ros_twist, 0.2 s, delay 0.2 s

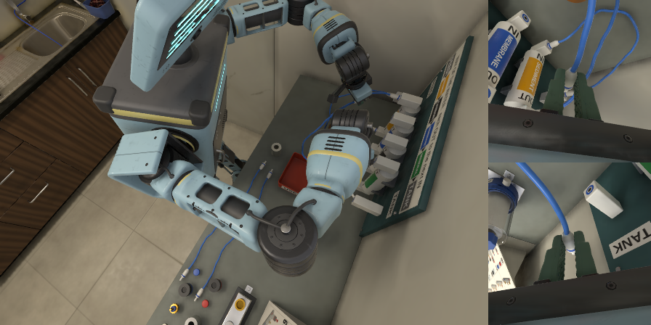R 485 -198 281, 20 -37 -91, 88 47 1, 13. L 552 144 249, 38 18 -91, -41 91 1, 13. Base. Camera 292 -451 935, -15 42 -89, 99 12 -12

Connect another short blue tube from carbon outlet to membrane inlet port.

right_twist: {linear: {x: 0.045, y: 0.177, z: -0.002}, angular: {x: -0.01, y: 0.00, z: 0.69}}
right_gripper: {position: 0.000}
left_twist: {linear: {x: -0.011, y: 0.008, z: -0.037}, angular: {x: -0.02, y: -0.03, z: -0.71}}
left_gripper: {position: 0.000}
cmd_vel: {linear: {x: 0.000, y: 0.000}, angular: {z: 0.00}}
